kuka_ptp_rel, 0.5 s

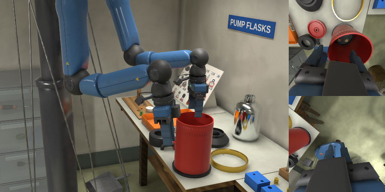R joints 16 -7 117 1 -100 -7, 411 -304 264, 17 -3 -98, -15 -99 0, 24. L joints -24 14 89 0 -103 43, 481 36 240, -1 0 -100, 32 -95 0, 83. Torso joints 837. Base. Camera 499 -1236 735, -17 93 -33, 98 19 2

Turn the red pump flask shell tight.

L: PTP_REL {A1 1.22, A2 2.60, A3 -4.41, A4 -0.34, A5 1.88, A6 41.65}
L: GRIP(93.7)
